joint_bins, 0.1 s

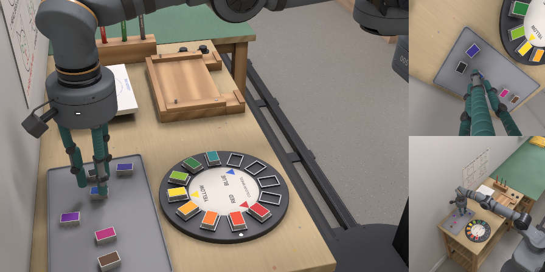R joints 14 -20 78 24 -28 93 78, 737 21 783, 1 0 -100, -99 16 -1, 33. Torso joints 687. Camera 690 660 1321, -18 -79 -59, -98 22 0

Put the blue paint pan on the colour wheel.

131 125 129 128 129 126 129 67 128
